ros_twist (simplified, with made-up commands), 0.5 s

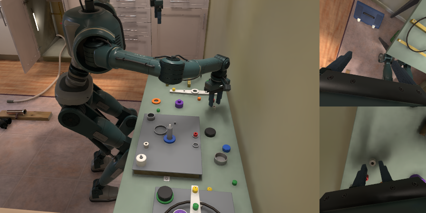R 560 -238 41, 0 0 -100, -94 -34 0, 33. L 387 402 250, 0 0 -100, 0 -100 0, 110. Base. Camera 145 -1172 741, 13 80 -59, 99 -16 0

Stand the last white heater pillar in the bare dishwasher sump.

right_twist: {linear: {x: 0.001, y: -0.002, z: -0.034}, angular: {x: 0.00, y: 0.00, z: 0.00}}
right_gripper: {position: 0.033}
left_twist: {linear: {x: 0.000, y: 0.000, z: 0.000}, angular: {x: 0.00, y: 0.00, z: 0.00}}
left_gripper: {position: 0.110}
cmd_vel: {linear: {x: 0.000, y: 0.000}, angular: {z: 0.000}}
